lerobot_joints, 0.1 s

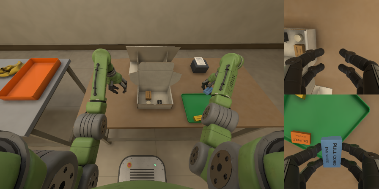R joints 28 15 67 25 40 -124 -23, 561 -466 139, 8 -10 -99, 79 61 0, 34, tips 19 -25 146, 18 25 146, -18 25 146, -18 -25 146. L joints -1 -3 83 36 73 -151 -21, 537 142 170, 0 -17 -99, 0 99 -17, 30, tips 19 23 147, 18 -23 147, -18 -23 146, -18 23 146. Torso joints 701. Base. Head 0 55. Camera 106 -2 737, 57 0 -82, 0 -100 0
{"right_j1.pos": 27.8, "right_j2.pos": 15.2, "right_j3.pos": 66.5, "right_j4.pos": 25.1, "right_j5.pos": 40.3, "right_j6.pos": -124.1, "right_j7.pos": -22.9, "right_grip.pos": 27, "right_thumb_x.pos": 18.6, "right_thumb_y.pos": -24.6, "right_thumb_z.pos": 146.0, "right_index_x.pos": 18.4, "right_index_y.pos": 25.4, "right_index_z.pos": 146.1, "right_middle_x.pos": -18.4, "right_middle_y.pos": 25.0, "right_middle_z.pos": 146.2, "right_ring_x.pos": -18.4, "right_ring_y.pos": -24.9, "right_ring_z.pos": 146.4, "left_j1.pos": -1.5, "left_j2.pos": -3.5, "left_j3.pos": 82.7, "left_j4.pos": 35.5, "left_j5.pos": 73.4, "left_j6.pos": -150.8, "left_j7.pos": -21.5, "left_grip.pos": 24, "left_thumb_x.pos": 18.5, "left_thumb_y.pos": 23.0, "left_thumb_z.pos": 146.7, "left_index_x.pos": 18.4, "left_index_y.pos": -23.0, "left_index_z.pos": 146.6, "left_middle_x.pos": -18.4, "left_middle_y.pos": -23.0, "left_middle_z.pos": 146.5, "left_ring_x.pos": -18.4, "left_ring_y.pos": 23.1, "left_ring_z.pos": 146.3, "t1.pos": 701.3, "forward.pos": 0.0, "left.pos": 0.0, "turn_left.pos": 0.0, "pan.pos": 0.0, "tilt.pos": 55.1}

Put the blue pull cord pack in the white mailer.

{"right_j1.pos": 22.6, "right_j2.pos": 9.4, "right_j3.pos": 71.6, "right_j4.pos": 27.2, "right_j5.pos": 42.2, "right_j6.pos": -126.7, "right_j7.pos": -25.6, "right_grip.pos": 15, "right_thumb_x.pos": 18.6, "right_thumb_y.pos": -11.4, "right_thumb_z.pos": 141.8, "right_index_x.pos": 18.4, "right_index_y.pos": 6.7, "right_index_z.pos": 140.0, "right_middle_x.pos": -18.4, "right_middle_y.pos": 6.8, "right_middle_z.pos": 140.0, "right_ring_x.pos": -18.4, "right_ring_y.pos": -5.6, "right_ring_z.pos": 140.1, "left_j1.pos": -1.4, "left_j2.pos": -3.6, "left_j3.pos": 82.8, "left_j4.pos": 35.6, "left_j5.pos": 73.4, "left_j6.pos": -150.8, "left_j7.pos": -21.5, "left_grip.pos": 24, "left_thumb_x.pos": 18.5, "left_thumb_y.pos": 23.0, "left_thumb_z.pos": 146.7, "left_index_x.pos": 18.4, "left_index_y.pos": -23.5, "left_index_z.pos": 146.4, "left_middle_x.pos": -18.4, "left_middle_y.pos": -23.8, "left_middle_z.pos": 146.2, "left_ring_x.pos": -18.4, "left_ring_y.pos": 23.5, "left_ring_z.pos": 146.2, "t1.pos": 701.4, "forward.pos": 0.0, "left.pos": -0.1, "turn_left.pos": 0.0, "pan.pos": 0.1, "tilt.pos": 55.1}
